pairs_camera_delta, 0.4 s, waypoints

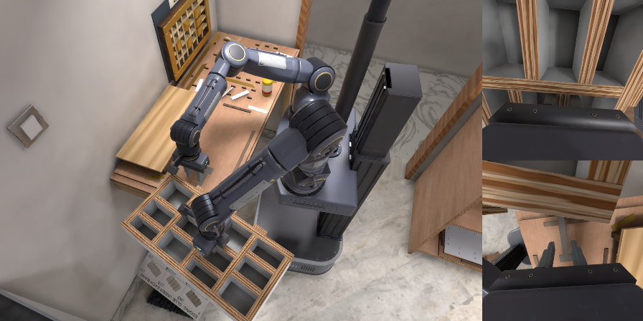R -163 52 1121, 0 59 80, -92 -31 23, 31. L -73 246 929, 1 56 83, 59 -67 45, 18. Base. Camera 1879, -2 -56 -83

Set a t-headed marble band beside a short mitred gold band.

R: position x=-2 y=+20 z=+27 rotation rx=+0.2 ry=-1.2 rz=-1.4 | L: position x=+0 y=-3 z=-5 rotation rx=+0.1 ry=-0.8 rz=+0.5 grip=-18 | base forward=+0 left=+0 turn_left=+0.0
